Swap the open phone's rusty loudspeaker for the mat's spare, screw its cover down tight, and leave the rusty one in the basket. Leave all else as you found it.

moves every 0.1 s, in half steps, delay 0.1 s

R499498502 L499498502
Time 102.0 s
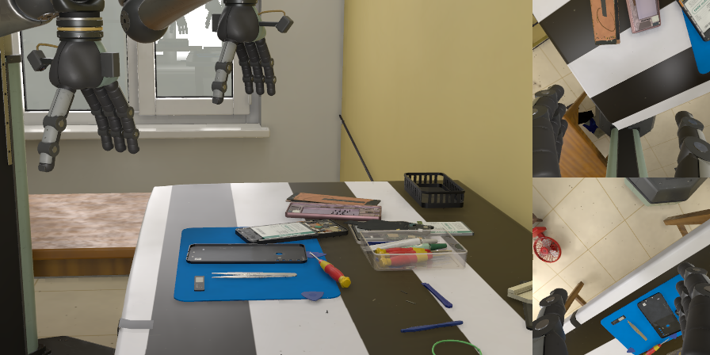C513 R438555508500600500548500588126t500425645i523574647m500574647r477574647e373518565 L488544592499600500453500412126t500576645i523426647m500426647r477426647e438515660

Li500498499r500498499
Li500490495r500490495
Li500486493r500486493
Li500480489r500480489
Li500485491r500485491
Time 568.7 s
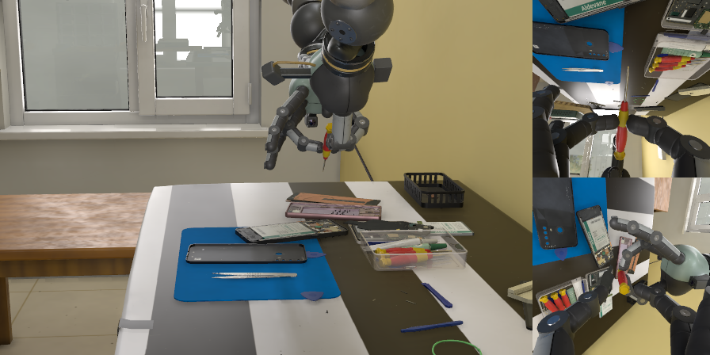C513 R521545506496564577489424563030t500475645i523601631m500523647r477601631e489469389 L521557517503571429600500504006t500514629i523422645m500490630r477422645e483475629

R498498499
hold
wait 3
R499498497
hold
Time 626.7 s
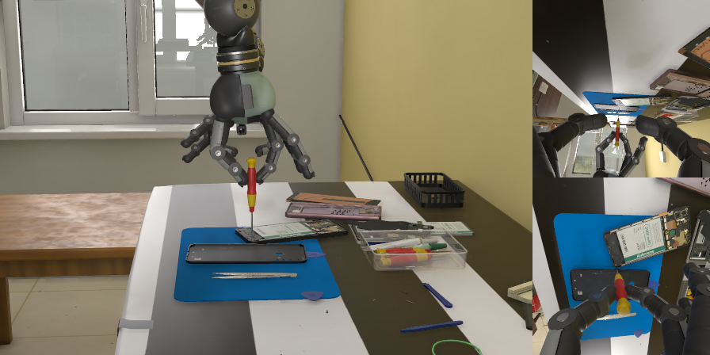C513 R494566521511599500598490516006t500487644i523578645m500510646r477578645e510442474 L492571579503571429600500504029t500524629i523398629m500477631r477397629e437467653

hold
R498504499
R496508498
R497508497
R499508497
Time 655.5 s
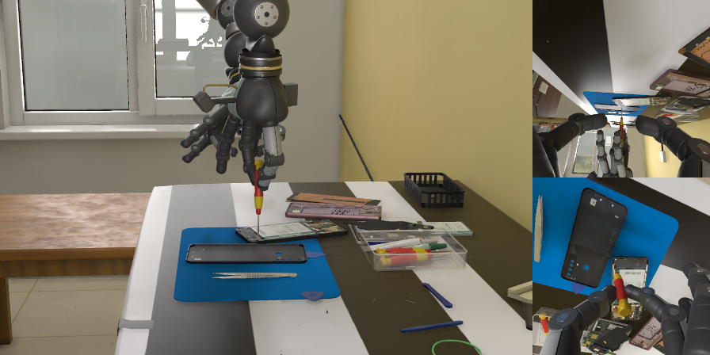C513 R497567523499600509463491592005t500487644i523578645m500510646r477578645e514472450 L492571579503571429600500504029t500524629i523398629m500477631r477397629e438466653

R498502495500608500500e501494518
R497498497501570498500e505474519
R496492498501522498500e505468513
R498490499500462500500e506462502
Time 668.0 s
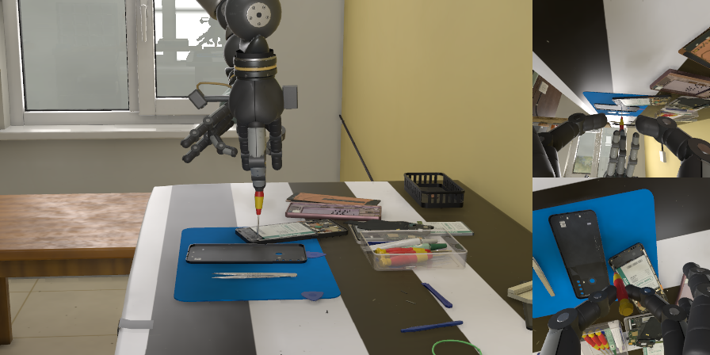C513 R497567524504600509514491599005t500488644i523578645m500511646r477578645e513475450 L492571579503571429600500504029t500524629i523398629m500477631r477397629e438466653

R499492497501524498500e505468513
R498490499500464500500e507458505
R497490501499414502500e505462498
R497494501499392502500e503470497
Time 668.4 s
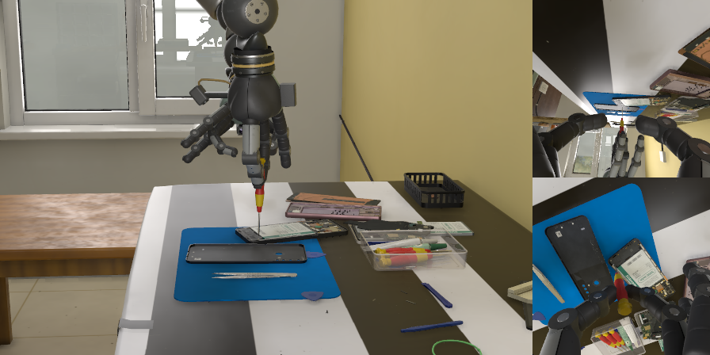C513 R497566524505600509514491599005t500488644i523578645m500511646r477578645e514468453 L492571579503571429600500504029t500524629i523398629m500477631r477397629e438466653

R498498499500388500500e502484496
R496498500502388501500
R496498500501386503500
R496498500499386502500
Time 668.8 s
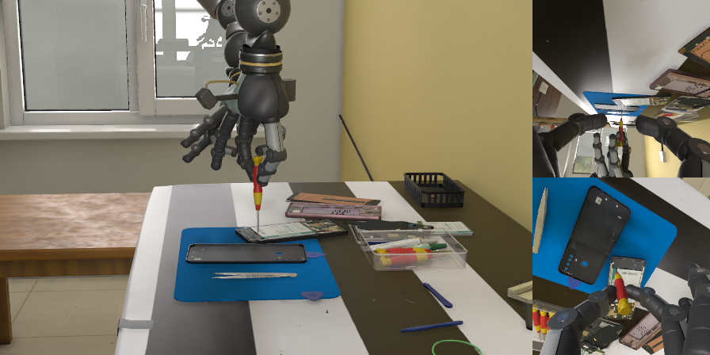C513 R497566524496599510436490576005t500488644i523578645m500511646r477578645e515463452 L492571578503571429600500504029t500524629i523398629m500477631r477397629e438466653

R496498500500384500500e500466535
R496498498500384500500
R495498496500386500500
R495498496499384502500e491462551
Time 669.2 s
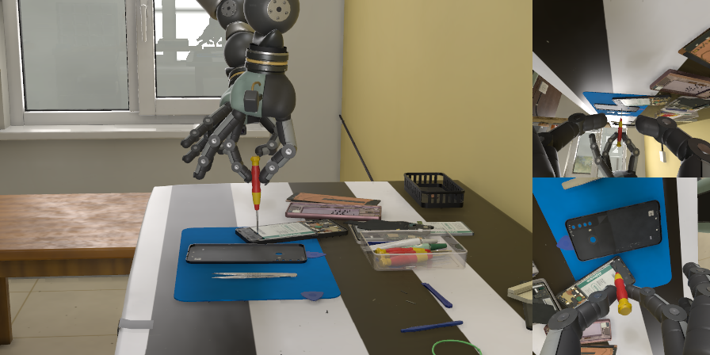C513 R496566524490599503400490500005t500488644i523578645m500511646r477578645e515456458 L492571579503571429600500504029t500524629i523398629m500477631r477397629e438466653

R497498497499386502500
R497498497500386500500
R497498497500384500500e484460554
R498498495499386502500e486476542
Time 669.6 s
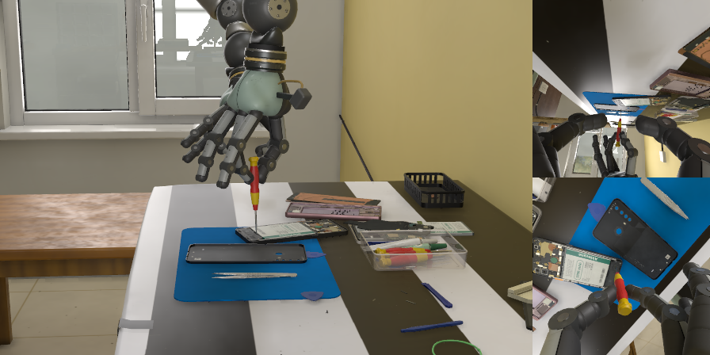C513 R495566524491599494435490425005t500488644i523578645m500511646r477578645e512448469 L492571579503571429600500504029t500524629i523398629m500477631r477397629e438466653

R498498495499384502500e489492530
R498498495500384500500e495508517
R500498496498386499500e497508512
R500498496497386501500e499512506
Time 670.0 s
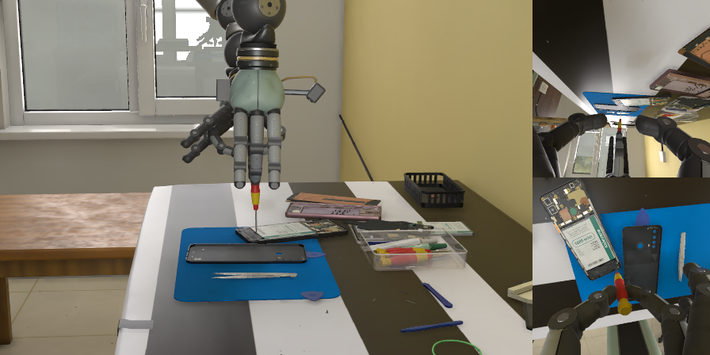C513 R496565523499599489515490402005t500488644i523578645m500511646r477578645e510445475 L492571579503571429600500504029t500524629i523398629m500477631r477397629e438466653

R499498497499384502500e505522493
R499498497500386500500e508520486
R500500496500386500500
R502500496498386499500
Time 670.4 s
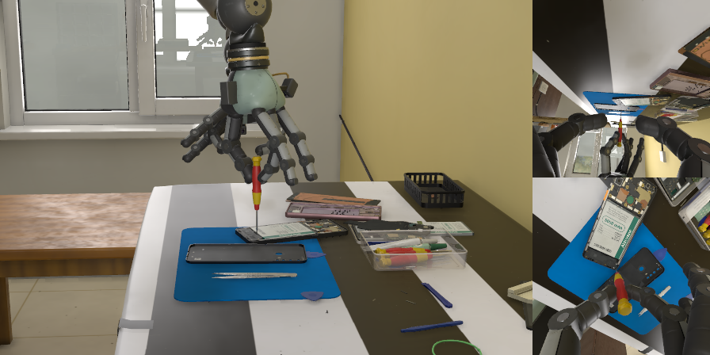C513 R496566522508599492585489448005t500488644i523578645m500511646r477578645e511448474 L492571578503571429600500504029t500524629i523398629m500477631r477397629e438466653

R502498496498388499500
R499498497500424500500
R499498497500470500500
hold
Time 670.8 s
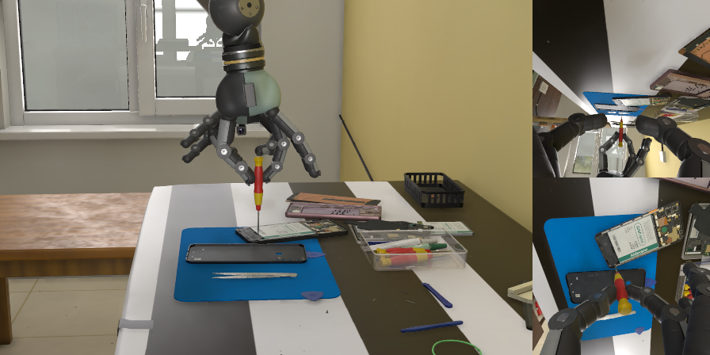C513 R496566522512599498599488511005t500488644i523578645m500511646r477578645e510443475 L492571579503571429600500504029t500524629i523398629m500477631r477397629e438466653

hold
R499504497
R499510497
R497510497
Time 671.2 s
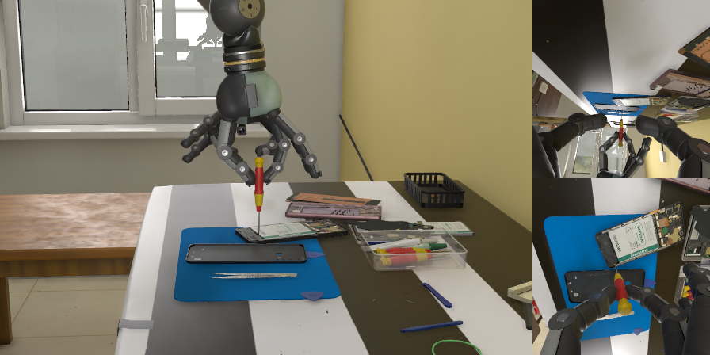C513 R497566522512599498599488511005t500488644i523578645m500511646r477578645e510443475 L492571579503571429600500504029t500524629i523398629m500477631r477397629e438465653

R499508497
hold
hold
R496504498502546501500
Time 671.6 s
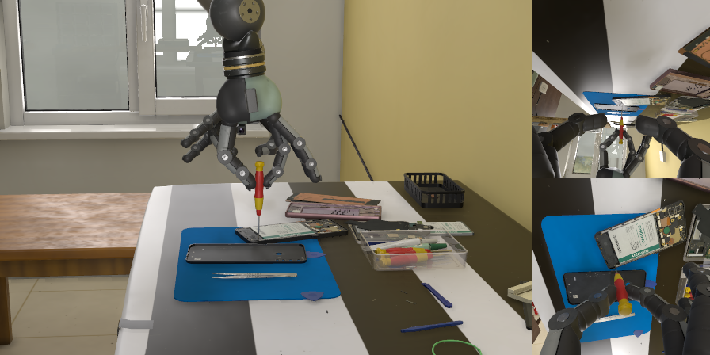C513 R497567522512599498599488511005t500488644i523578645m500511646r477578645e510444475 L492571579503571429600500504029t500524629i523398629m500477631r477397629e438465653

R496504500502596501500e509556484
R494504499500614500500 Le496506500
R494504499500618500500e507556488
R496504500501616498500e505540493
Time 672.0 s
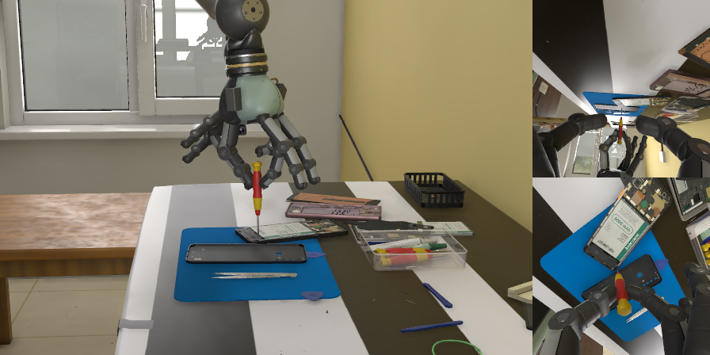C513 R496567522507599491584489448005t500488644i523578645m500511646r477578645e512452473 L492571579503571429600500504029t500524629i523398629m500477631r477397629e437467653

R496504500501616498500
R497504503501618498500
R497504501500616500500e503532482
R500504500500618500500e503518482
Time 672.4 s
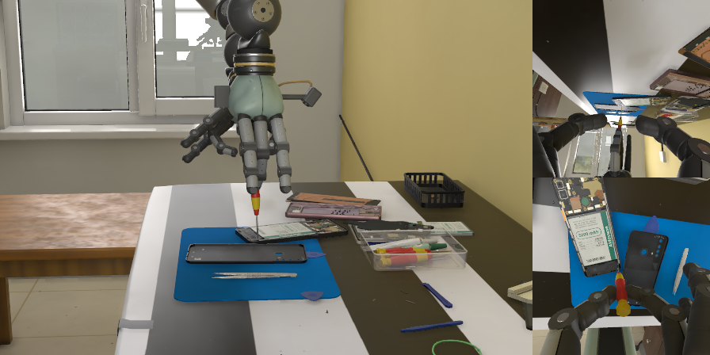C513 R495568523499599488515489402005t500488644i523578645m500511645r477578645e513460470 L492571579503571429600500504029t500524629i523398629m500477631r477397629e438466653

R499504502503616499500e504502480
R499504502503616499500
R501504498500616500500
R501504498500616500500
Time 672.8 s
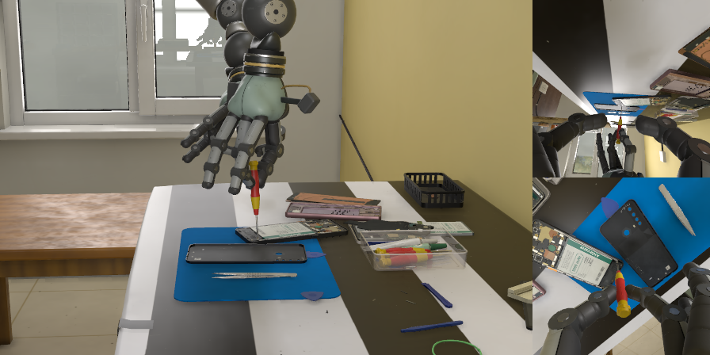C513 R496568524490599494435489425005t500488644i523578645m500511645r477578645e514462465 L492571579503571429600500504029t500524629i523398629m500477631r477397629e438466653

R501504498501616498500e501534457
R501504498501616498500
R501504498502616501500e499522461
R502504496502616501500e500512465
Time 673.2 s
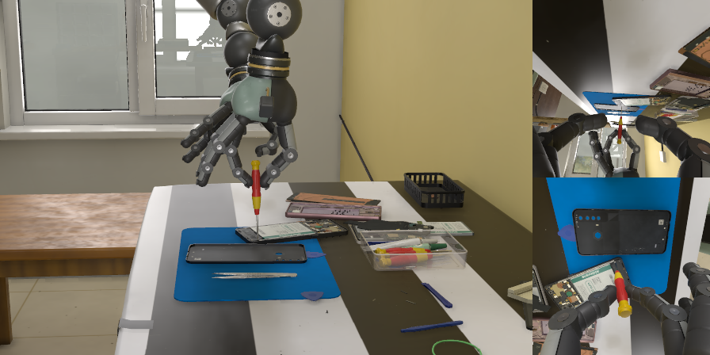C513 R496568524489599503401489502005t500488644i523578645m500511646r477578645e514469455 L492571578503571429600500504029t500524629i523398629m500477631r477397629e438466653

R501504494500616500500
R500504496501618498500
R498504495501616498500e494530478
R499504493500616500500
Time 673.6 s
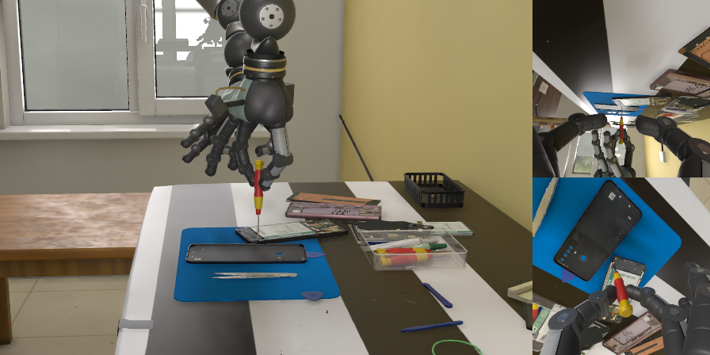C513 R497568524496599511437489577005t500488644i523578645m500511646r477578645e513474448 L492571578503571429600500504029t500524629i523398629m500477631r477397629e438466653

R498504495502616501500t500518492m500470483
R498504495503612499500e495518507
R496504494501606498500e502492520
R497500497501570498500e504484521
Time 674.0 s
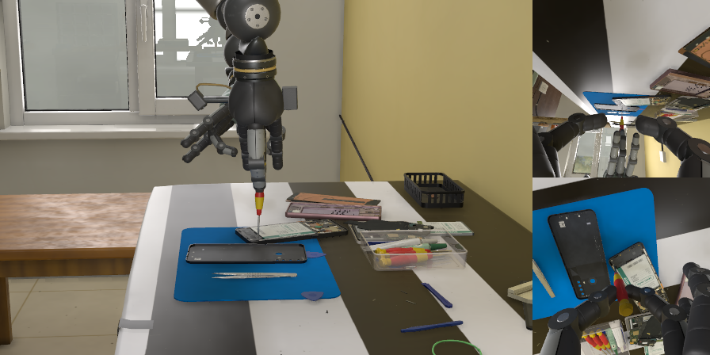C513 R498567523505599510515489598005t500488644i523578645m500511646r477578645e512478447 L492571578503571429600500504029t500524629i523398629m500477631r477397629e438466653

R497494497e504482510
R498492499500468500500e505476498
R499492502499416502500e506472492
R500494500499388502500e505474489
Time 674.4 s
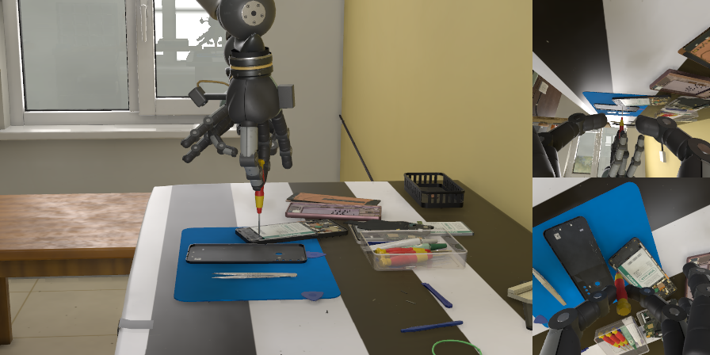C513 R497567523506599510517489598006t500487644i523578645m500511646r477578645e513474450 L492571579503571429600500504029t500524629i523398629m500477631r477397629e438466653

R499496502502384501500
R499496502500384500500e505470504
R497498501500384500500
R497498501499384502500
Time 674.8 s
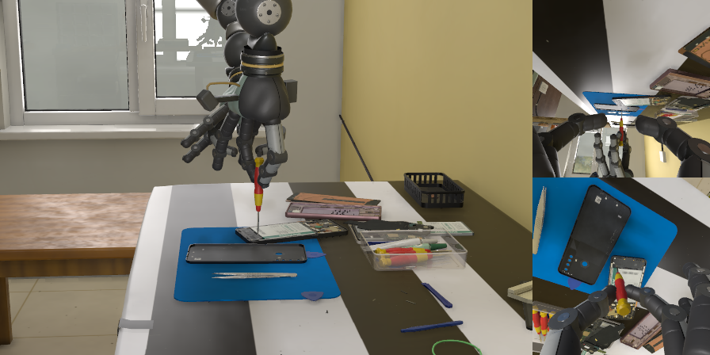C513 R497566524496599511436489576006t500487644i523578645m500511646r477578645e514468449 L492571578503571429600500504029t500524629i523398629m500477631r477397629e438466653

R495498502499384502500e502464540
R496498500500386500500
R496498500500384500500
R496498498500382500500
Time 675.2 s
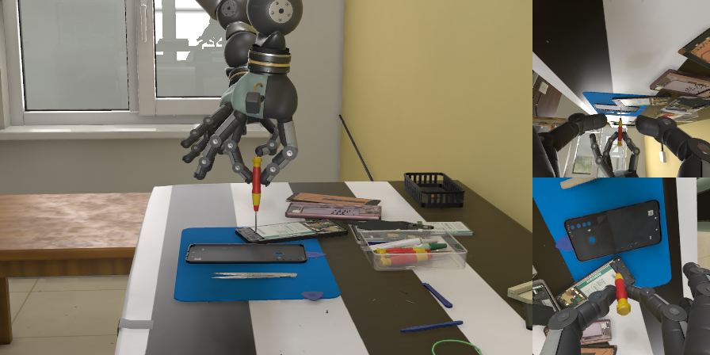C513 R496566524488599502401489490006t500487644i523578645m500511646r477578645e515459458 L492571579503571429600500504029t500524629i523398629m500477631r477397629e437467653

R496498498499384502500e494460554
R497498497499384502500
R495498496500382500500
R495500496500384500500
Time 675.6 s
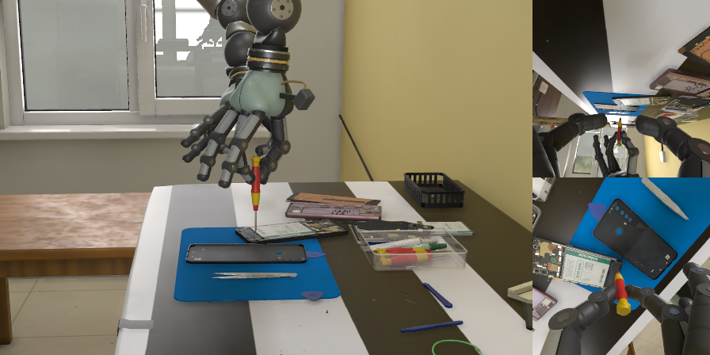C513 R496566524490599493436488424006t500487644i523578645m500511646r477578645e513452467 L492571579503571429600500504029t500524629i523398629m500477631r477397629e438466653

R498498495500384500500
R496498494499384502500e488486532
R496498494497386501500e495504517
R498498495500386500500e501512503
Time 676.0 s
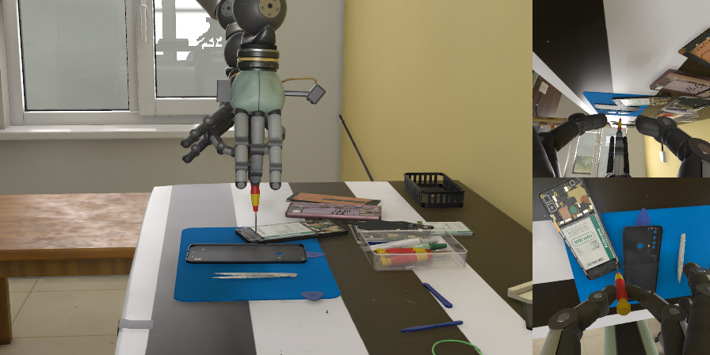C513 R495566523498599488517488402006t500487644i523578645m500511646r477578645e510446476 L492571579503571429600500504029t500524629i523398629m500477631r477397629e438466653

R499498497500384500500e505520493
R500500496499384502500e504518491
R500500496497384501500
R502496496500386500500
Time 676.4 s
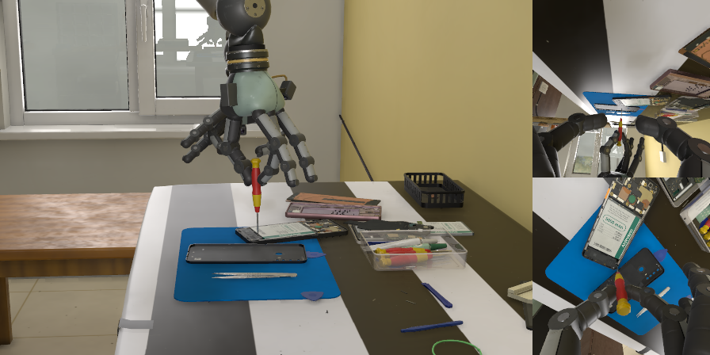C513 R496566522508599490586488450006t500487644i523578645m500511646r477578645e511449475 L492571578503571429600500504029t500524629i523398629m500477631r477397629e438466653

R502496496500388500500
R500498496500424500500
R499500497500468500500
hold
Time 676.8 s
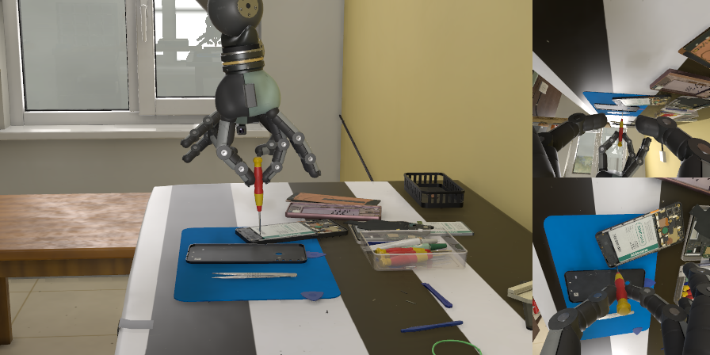C513 R496566522513599498598488514006t500487644i523578645m500511646r477578645e510443475 L492571579503571429600500504029t500524629i523398629m500477631r477397629e438466653

hold
R494502498
R493506497
R494508498
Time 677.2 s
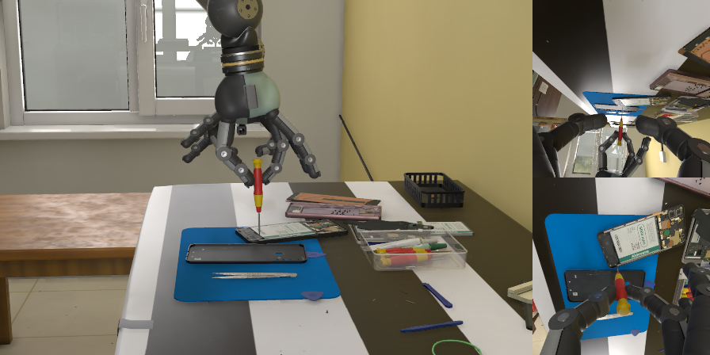C513 R496566522512599498598488515006t500487644i523578645m500511646r477578645e510443475 L492571579503571429600500504029t500524629i523398629m500477631r477397629e438466653

R498508499
hold
hold
R498504499500548500500e504528500
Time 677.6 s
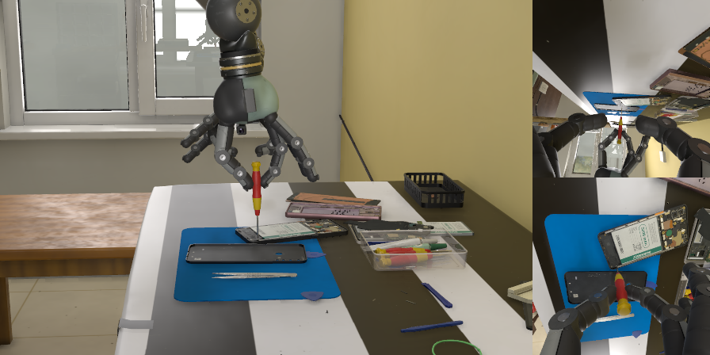C513 R496567522512599498598488514006t500487644i523578645m500511646r477578645e510444476 L492571579503571429600500504029t500524629i523398629m500477631r477397629e438466653

R496504500500596500500e510564487
R495504502500614500500 Le500502500
R497502501501616498500
R499504502501616498500e503530499
